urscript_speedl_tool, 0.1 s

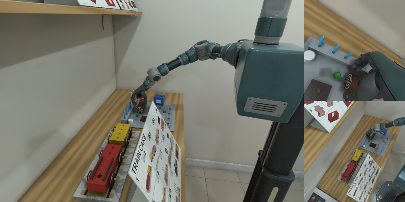R -64 527 1064, 9 100 -3, -94 9 33, 57, tips 15 11 124, 23 83 126, 6 83 125, -10 40 66, -21 39 59. Base. Camera 615, 1 43 90, 100 -3 0

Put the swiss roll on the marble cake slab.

speedl(in_tool([-0.203, 0.033, 0.026, -0.11, -0.03, -0.51]), a=5)
rq_move(103)
set_thumb([0.000, 0.000, 0.000])
set_index([0.000, 0.000, 0.000])
set_middle([0.000, 0.000, 0.000])
set_ring([0.000, 0.000, 0.000])
set_little([0.000, 0.000, 0.000])
set_base([0.000, 0.000, 0.00])
